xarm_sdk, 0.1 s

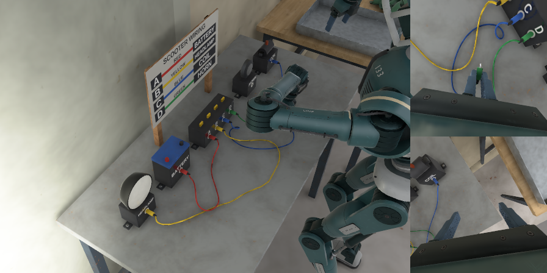R 370 -400 221, 20 -8 -98, -36 -93 0, 88. L 406 79 67, 23 21 -95, 67 -74 0, 11. Base. Camera 38 1103 1133, 36 -58 -73, -85 -53 0
right.set_servo_cartesian([370.0, -400.0, 221.0, 179.9, -12.3, -20.8])
right.set_gripper_position(683)
left.set_servo_cartesian([406.1, 78.8, 66.9, -179.8, -18.1, 42.2])
left.set_gripper_position(89)
base.move(0.0, 0.0, 0.0)

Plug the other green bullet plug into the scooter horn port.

right.set_servo_cartesian([370.1, -399.9, 221.2, 180.0, -12.3, -20.8])
left.set_servo_cartesian([424.5, 36.2, 65.8, -180.0, -18.1, 32.7])
left.set_gripper_position(0)
base.move(0.2, 0.0, 0.0)
